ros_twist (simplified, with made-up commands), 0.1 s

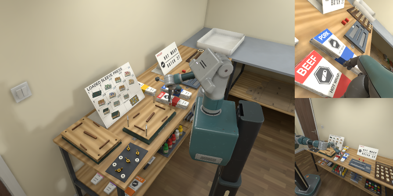R 272 -607 64, -1 1 -100, -29 -96 0, 94, tips 15 -8 124, 24 102 126, 6 101 125, -10 40 66, -21 39 60. Base. Camera 128 706 1062, 20 -77 -61, -97 -24 0

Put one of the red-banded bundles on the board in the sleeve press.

twist: {linear: {x: -0.005, y: -0.012, z: -0.066}, angular: {x: 0.00, y: 0.00, z: 0.00}}
gripper: {position: 0.088}
thumb: {thumb_x: 0.000, thumb_y: 0.035, thumb_z: -0.001}
index: {index_x: 0.001, index_y: -0.031, index_z: 0.000}
middle: {middle_x: 0.001, middle_y: -0.048, middle_z: 0.002}
ring: {ring_x: 0.000, ring_y: 0.000, ring_z: 0.000}
little: {little_x: 0.000, little_y: 0.000, little_z: 0.000}
cmd_vel: {linear: {x: 0.000, y: 0.000}, angular: {z: 0.00}}
